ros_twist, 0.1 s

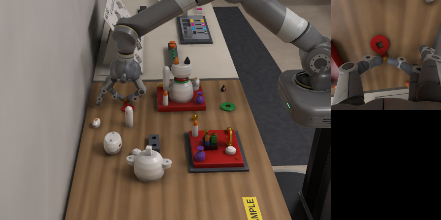R 746 -73 22, 7 -1 -100, 99 -11 7, 8, tips 0 -19 158, 30 96 176, 0 12 160, -30 94 177. Base. Camera 647 1365 904, -3 -84 -54, -100 4 0

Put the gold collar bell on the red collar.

twist: {linear: {x: 0.000, y: 0.000, z: 0.000}, angular: {x: 0.00, y: 0.00, z: 0.00}}
gripper: {position: 0.000}
thumb: {thumb_x: 0.000, thumb_y: 0.000, thumb_z: 0.000}
index: {index_x: 0.000, index_y: 0.000, index_z: 0.000}
middle: {middle_x: 0.000, middle_y: 0.000, middle_z: 0.000}
ring: {ring_x: 0.000, ring_y: 0.000, ring_z: 0.000}
cmd_vel: {linear: {x: 0.000, y: 0.000}, angular: {z: 0.00}}
